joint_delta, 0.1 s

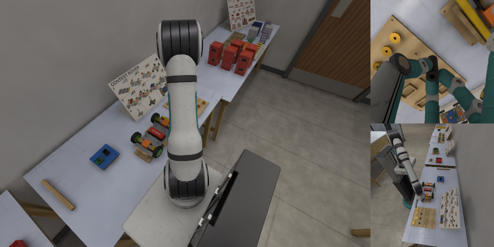R joints 53 33 106 0 41 -44, 379 -417 1012, 0 -1 -100, 99 -15 0, 11, tips 0 -13 146, 100 -33 140, 8 11 146, -8 11 147, -89 -29 145. Torso joints 799. Base. Camera -18 123 1735, 32 -49 -81, -83 -55 0

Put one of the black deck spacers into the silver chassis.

R466450586499465605489t500510495i501500500m496491495r504491495l500500500 B500500500
